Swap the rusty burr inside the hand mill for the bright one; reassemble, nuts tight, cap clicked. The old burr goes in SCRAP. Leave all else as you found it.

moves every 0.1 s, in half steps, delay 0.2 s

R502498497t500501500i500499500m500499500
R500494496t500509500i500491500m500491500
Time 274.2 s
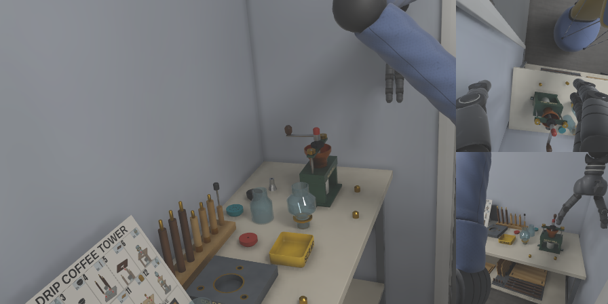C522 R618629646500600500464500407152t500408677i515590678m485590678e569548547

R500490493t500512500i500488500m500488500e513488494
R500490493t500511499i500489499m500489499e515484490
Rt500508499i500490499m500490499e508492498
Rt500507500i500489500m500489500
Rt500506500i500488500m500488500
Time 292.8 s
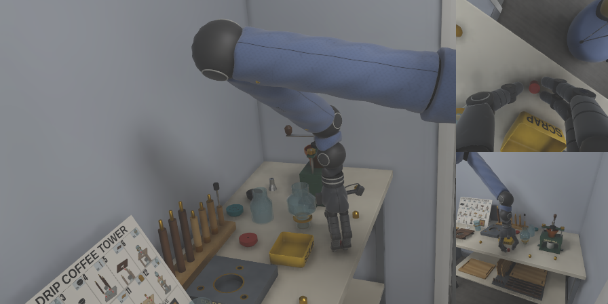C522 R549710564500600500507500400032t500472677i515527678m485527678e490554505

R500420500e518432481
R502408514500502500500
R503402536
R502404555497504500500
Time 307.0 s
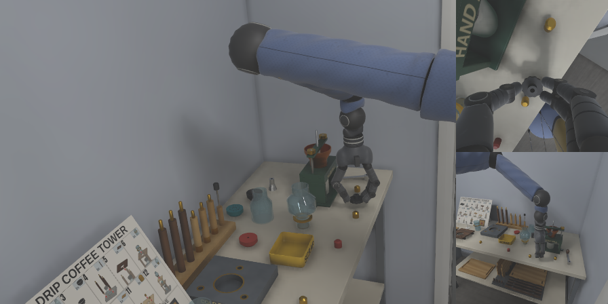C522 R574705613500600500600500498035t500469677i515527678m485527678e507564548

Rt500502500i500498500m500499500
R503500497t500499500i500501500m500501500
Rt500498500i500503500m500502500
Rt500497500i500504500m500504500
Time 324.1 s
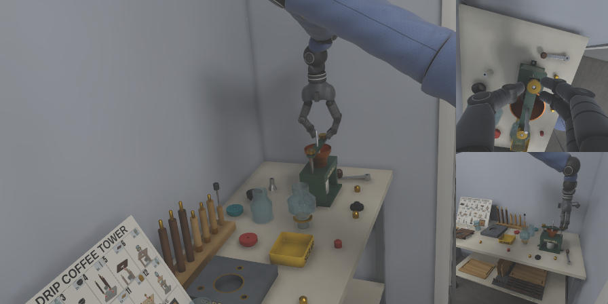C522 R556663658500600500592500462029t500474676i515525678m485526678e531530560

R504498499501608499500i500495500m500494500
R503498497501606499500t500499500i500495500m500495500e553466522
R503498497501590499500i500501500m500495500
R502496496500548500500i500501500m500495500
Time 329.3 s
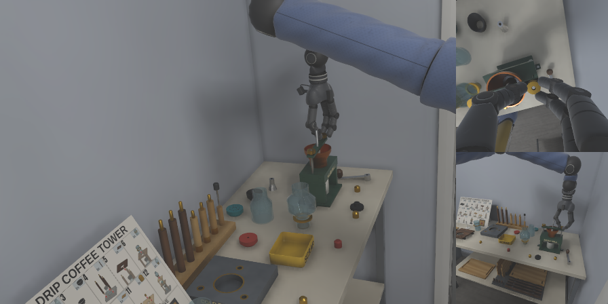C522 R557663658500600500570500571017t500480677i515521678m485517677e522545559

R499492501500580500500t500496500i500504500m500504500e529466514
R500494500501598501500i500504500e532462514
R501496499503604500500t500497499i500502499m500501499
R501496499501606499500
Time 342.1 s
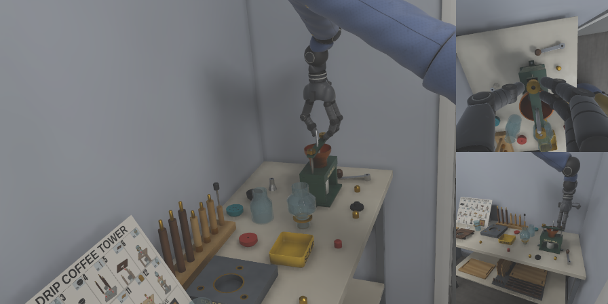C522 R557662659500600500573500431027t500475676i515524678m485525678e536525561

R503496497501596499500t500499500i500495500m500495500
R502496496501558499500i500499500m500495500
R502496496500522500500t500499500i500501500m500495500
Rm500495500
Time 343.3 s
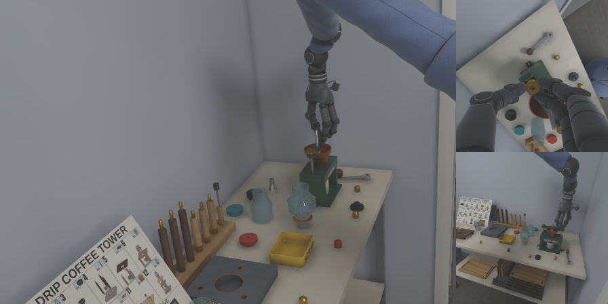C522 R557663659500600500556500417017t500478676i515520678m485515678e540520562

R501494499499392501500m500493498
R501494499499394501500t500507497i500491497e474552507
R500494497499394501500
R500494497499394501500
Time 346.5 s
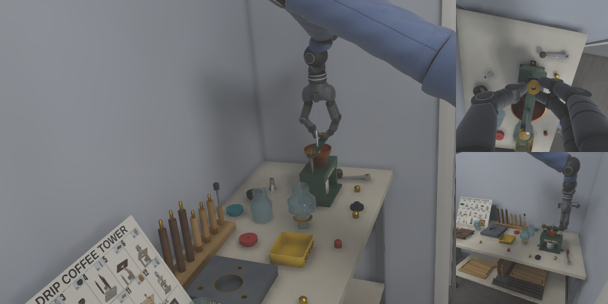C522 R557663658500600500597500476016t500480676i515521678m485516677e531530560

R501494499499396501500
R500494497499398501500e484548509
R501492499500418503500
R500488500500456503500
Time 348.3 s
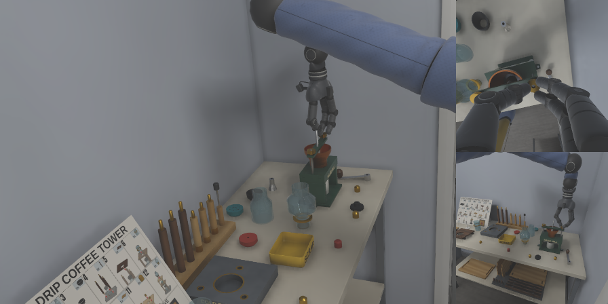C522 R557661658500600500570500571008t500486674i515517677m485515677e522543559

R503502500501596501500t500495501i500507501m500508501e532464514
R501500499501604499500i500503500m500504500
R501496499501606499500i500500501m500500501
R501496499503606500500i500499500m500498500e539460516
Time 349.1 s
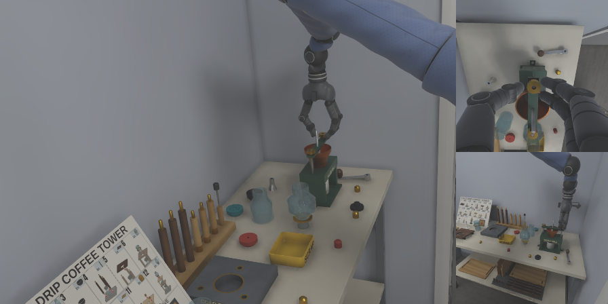C522 R557662659500600500583500444030t500473677i515526678m485525678e533527560

R503498497503606500500t500505500i500494500m500494500
R503496497503588500500t500500499i500499500m500494500
R502496496500548500500m500494500
R500496497500502500500t500503499i500497499m500499499
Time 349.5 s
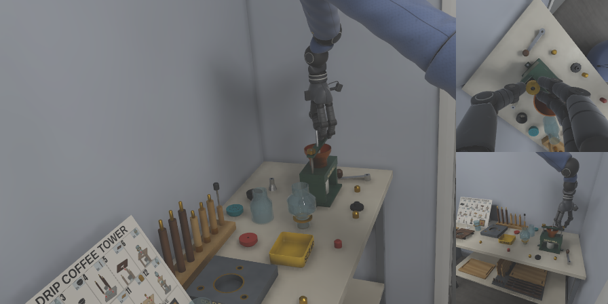C522 R557663659500600500518500402019t500478677i515519679m485519678e543518562

R500496497500458500500t500508498i500495498m500498498
R500496497500426500500t500511497i500492497m500496498
R500496497500406500500t500511497i500490497m500494498e464548503
R500494497500394500500t500511496
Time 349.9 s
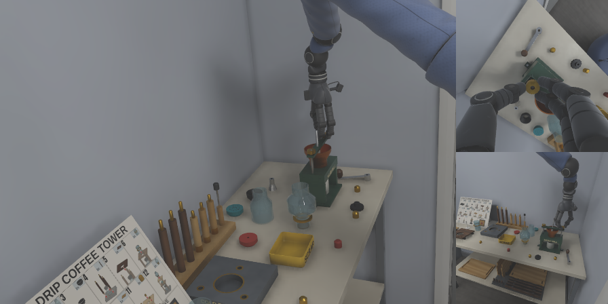C522 R557663659500600500526500403017t500478677i515520679m485516678e544517562

R502494496499392501500i500489497
R500496497499394501500i500489496
R501496499499396501500t500509497m500494498e473554509
R503496497499396501500
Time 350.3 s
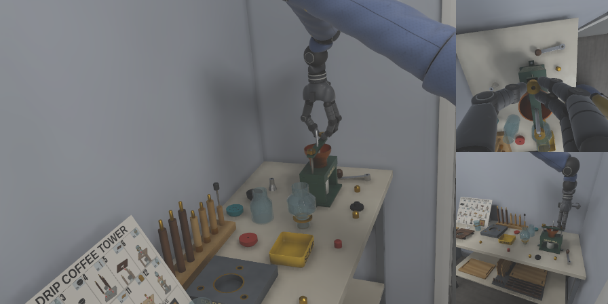C522 R557663658500600500586500449016t500480676i515520679m485516678e534526560

R502496496499394501500
R500496497500394500500e477554507
R500496497499396501500
R501494499499404501500
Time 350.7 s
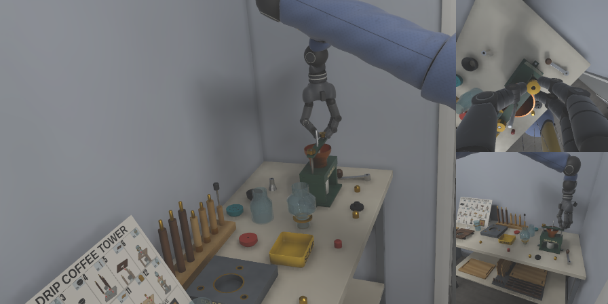C522 R557663658500600500597500524016t500480676i515520679m485516678e526537559

R501494499499436501500e499524511
R499490499e512494510
R499488499e521476511
R499486499e521476511
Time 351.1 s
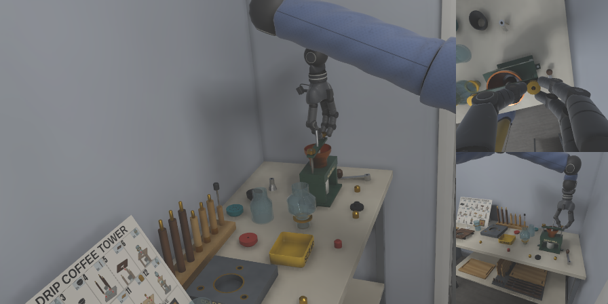C522 R557662658501600499569500573016t500480676i515520679m485516678e522544559

R499488499e517486509
R499492499501500501500
hold
hold
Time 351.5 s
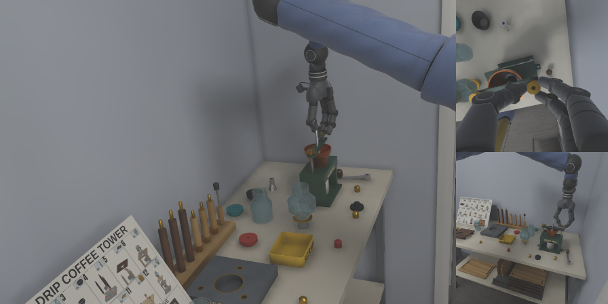C522 R557661658500600499569500573016t500480676i515520679m485516678e525539559

R500476497500504500500
R502456493500506500500
R515444478501512501500
R534448461501520501500
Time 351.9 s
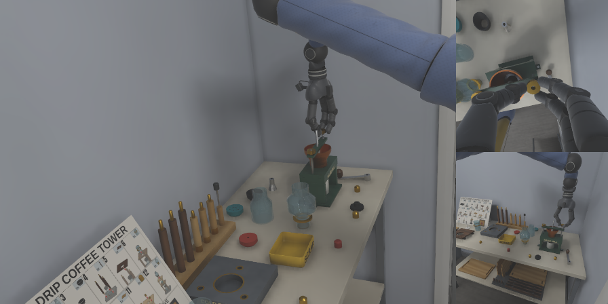C522 R557658658500600500569500572016t500480676i515520679m485516678e525538558

R552474439500528500500
R566508427499536499500e494490487
R566542424499542499500
R561562431500546500500
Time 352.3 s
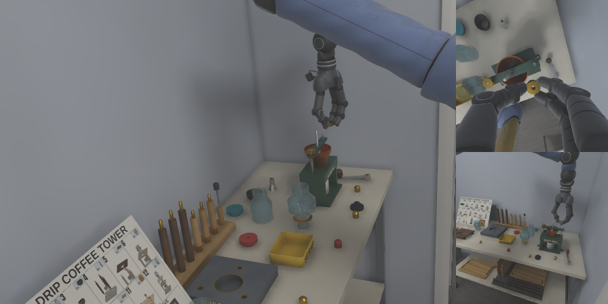C522 R565651648500600500580500560016t500480676i515520679m485516678e524531553

R555578439500548500500
R546586447499548499500
R539592456499546499500e503542530
R531598463501544499500e507546534
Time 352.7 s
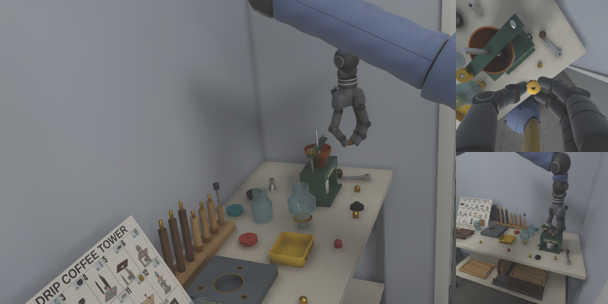C522 R577666635499600500596501530016t500480676i515520679m485516678e522533552

R524602473501538499500e508554539
R515600481500532500500i500488496e510558540
R508588490500522500500e510556537
R504574496501512499500e504554529
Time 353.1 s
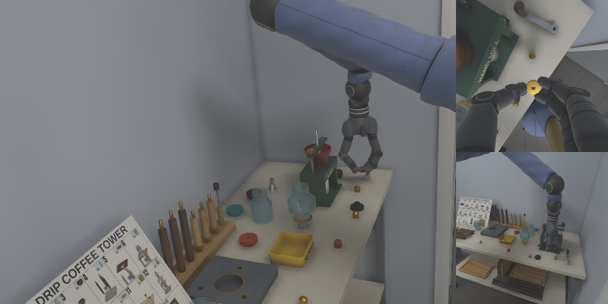C522 R583688628500600500600500499016t500480676i515520679m485516678e522542558

R503562497e503550524
R502552496e507542523
R500536497501500501500e506534519
R503522497t500507498i500491497m500496499e505526514
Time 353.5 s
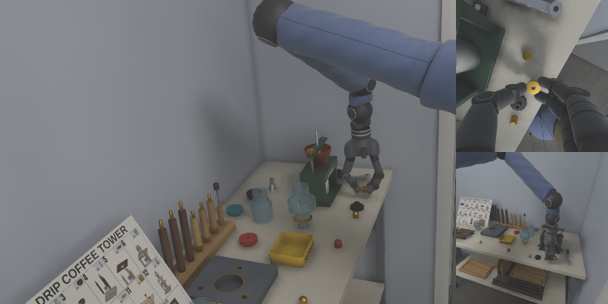C522 R583705627500600500600500491016t500480676i515520679m485516678e523552564

R503510497t500502499i500497499m500499499e504518510
Rt500499500i500501500m500501500e504510507
Rt500498500i500502500m500502500
Rt500497500i500504500m500504500
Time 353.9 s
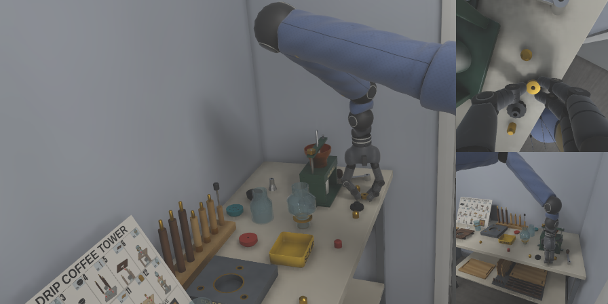C522 R583710627500600500600500491017t500479677i515520679m485516678e524556566

Rt500496500i500505500m500505500
Rt500491500i500508500m500511500
Rt500491500i500508500m500508500
Rt500492500
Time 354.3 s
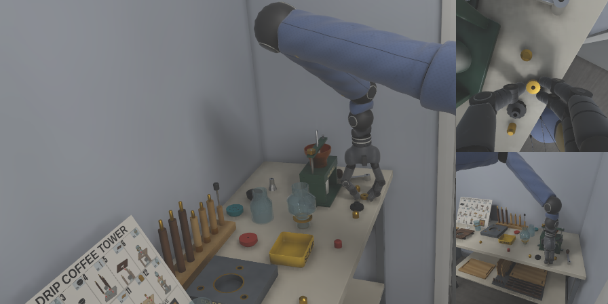C522 R583710627500600500600500491024t500476676i515524678m485521678e524556566

Rt500495500i500504499
Rt500499500i500501499
Rt500504499i500496499m500497499
Rt500509498i500493499m500495499
Rt500511497i500491498m500493498
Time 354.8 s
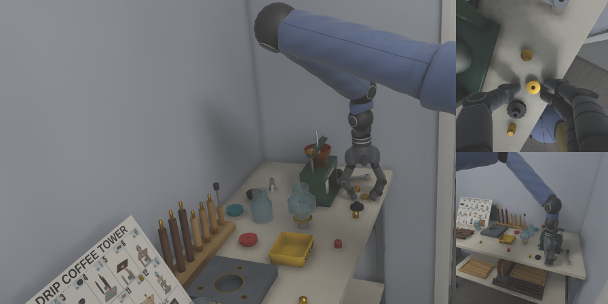C522 R583710627500600500600500491040t500467676i515531678m485527678e524556566

Rt500508498i500493499
R501494499t500496502i500503501m500504501
R501478499t500494503
R500458497m500506502
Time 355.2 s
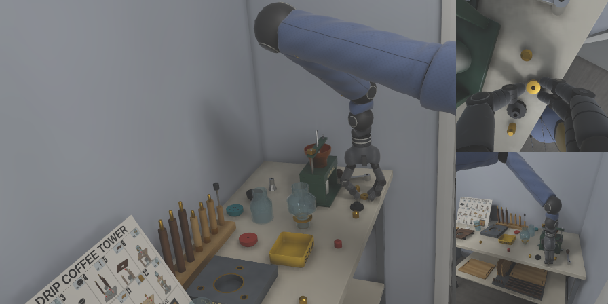C522 R583710627500600500600500491022t500477674i515522676m485521676e524556566

R500438497
R501422499500504500500
R497406497500520500500e509438481
R496398498500538500500e514422477
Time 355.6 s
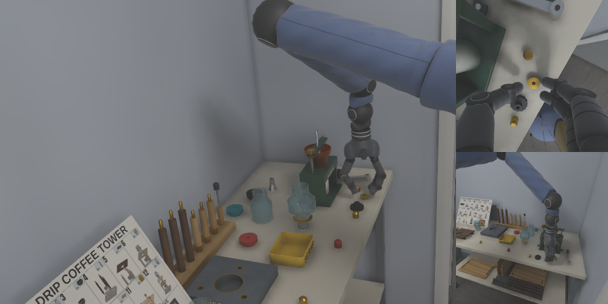C522 R583702627500600500600500491033t500471677i515527678m485527678e523552563

R489392499500554500500
R482390498499564499500
R469394499499572499500
R460400501500576500500e523416460
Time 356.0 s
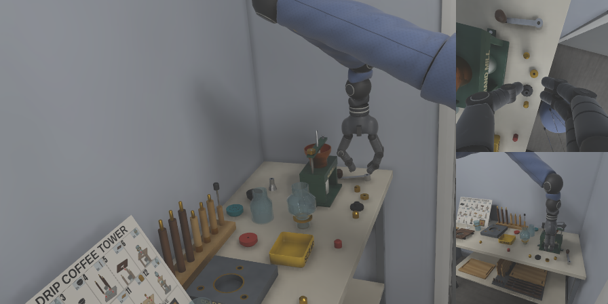C522 R582681628500600501594501466033t500471677i515527678m485527678e524535556

R450408502500576500500e525420459
R439418501500576500500e522430459
R422432501500576500500e517442460
R407448501500576500500e516452467
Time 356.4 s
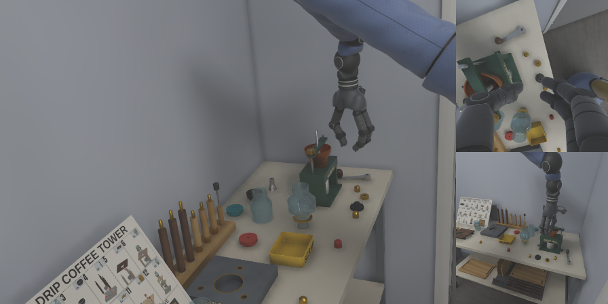C522 R574660628500600500563500422033t500471677i515527678m485527678e528515545

R399474503500570500500
R402504503500562500500
R426534502500546500500
R457552501501532501500
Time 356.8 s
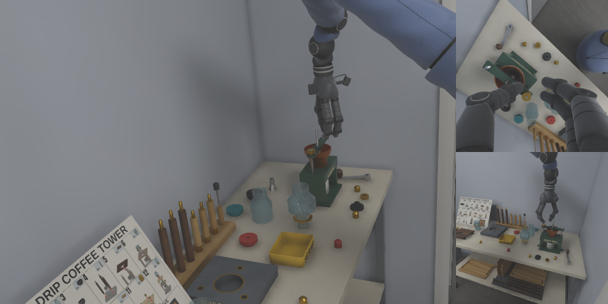C522 R555649628500600500513500401033t500471677i515527678m485527678e531504536

R483554499501516501500
R497544497
R502528496501500501500
R504516496
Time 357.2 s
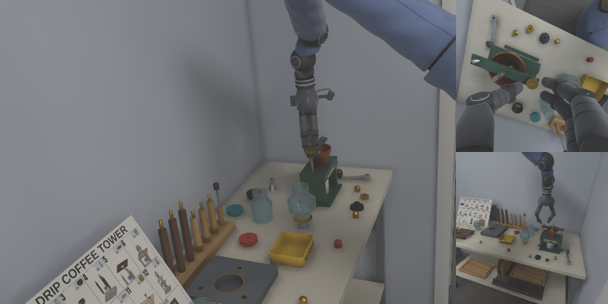C522 R543659629501600500487500401033t500471677i515527678m485527678e529508538

R503506497
hold
Rt500499500
hold
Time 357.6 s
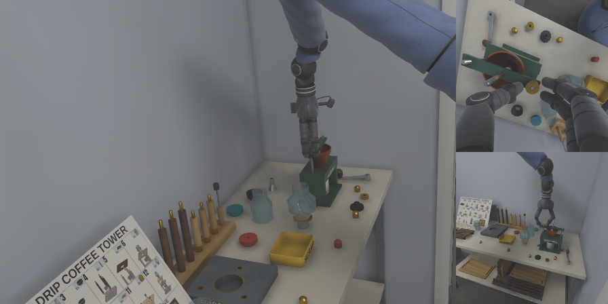C522 R543664629500600500487500401033t500472676i515527678m485527678e528511540

Rt500498500
Rt500498501
hold
R504498499t500498501
R503494500t500502501i500497501m500496500
R503494500t500504501i500496501m500495500
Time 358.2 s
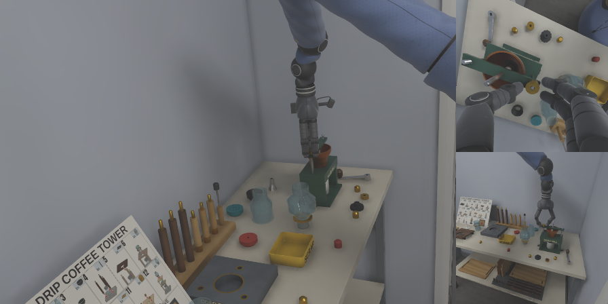C522 R543664629500600501487501401033t500472676i515527678m485527678e527511540

Rt500505500i500495500m500495500
Rt500506500i500494500m500495500
Rt500506500i500494500m500495500
Rt500506500i500495500m500495500
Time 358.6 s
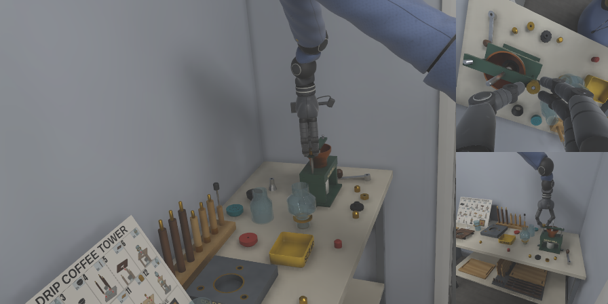C522 R543663630500600500487500401025t500475677i515523678m485523678e528511540

Rt500500499i500499500m500495500
Rt500502499i500498499m500499500
Rt500506498i500495498m500497499
Rt500510497i500492498m500495498
R501496499500494500500t500511496i500492497m500494497
R501496499500464500500e490518507
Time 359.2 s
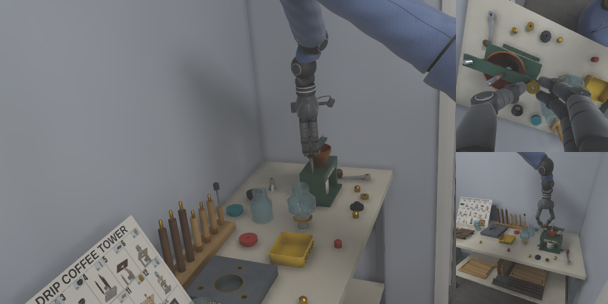C522 R543663629500600500487500401019t500478677i515520679m485519679e528511540

R500496497500430500500i500492497
R500496497500408500500t500510497i500491497m500493498
R500496497500398500500t500511497
R500494497499396501500e467546500
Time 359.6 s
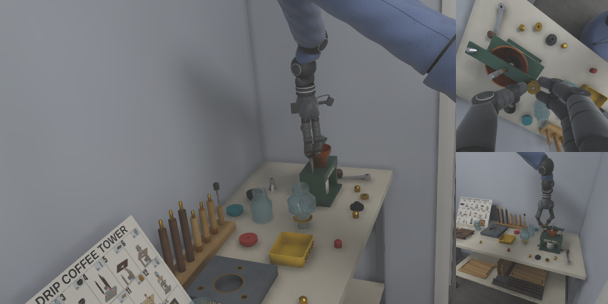C522 R543663629500600500513500401017t500480676i515520678m485518678e525513539

R500494497499396501500t500510496i500490497m500492497
R503496497499396501500
R502496496500394500500e473548500
R503494497500396500500
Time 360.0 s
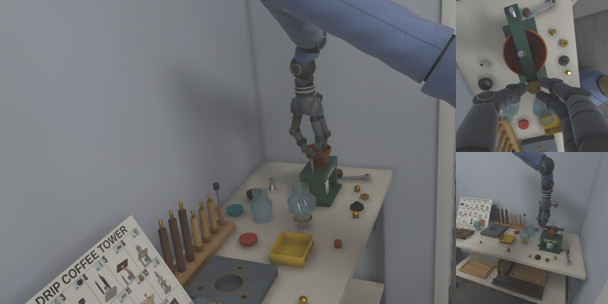C522 R542663629500600500578500437017t500480677i515521679m485519678e517522536

R503494497499398501500
R501494499499400501500
R501494499499400501500e480544505
R501494499500422500500t500505499i500495499m500496499
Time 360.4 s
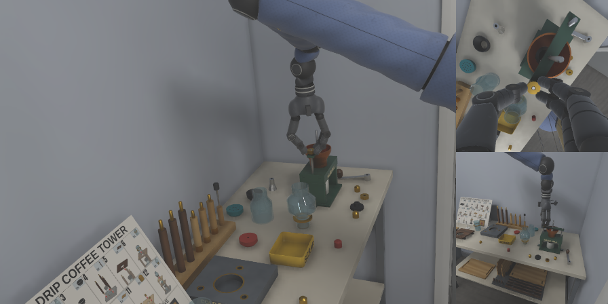C522 R543663628500600500600500509017t500480677i515520679m485519678e510531534

Rt500501500i500501500m500499500
R501492501500512500500t500499500i500502500m500501500
R501492501501552501500t500498500i500503500m500503500
R501494501501580501500t500496499i500504499m500503499e526468517
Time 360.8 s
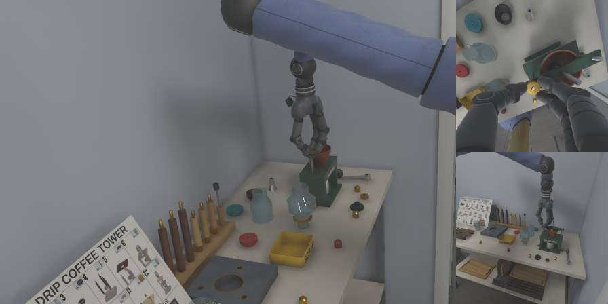C522 R543663628500600500581500558018t500479677i515520679m485519678e506538532

R501494499500594500500t500495499i500504500m500504499
R501496499500600500500
R501496499501600499500t500498500i500501500e529464517
R501498499503600500500
